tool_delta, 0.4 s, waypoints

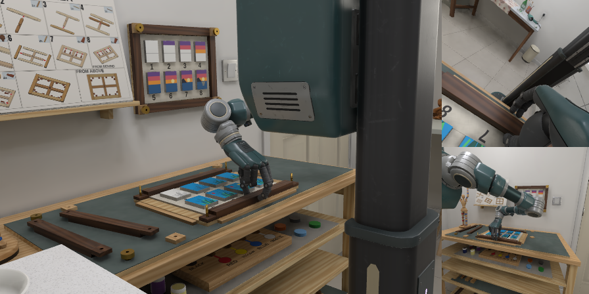R 75 315 995, 4 100 0, 73 -2 -68, 35, tips 14 20 125, 23 71 126, 6 70 125, -10 38 59, -22 41 53. Base. Camera 357, -1 19 98, 100 4 0

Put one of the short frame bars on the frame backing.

R500500496500500500503t501500500i501503500m501503500r500502506l501498504 B500500500
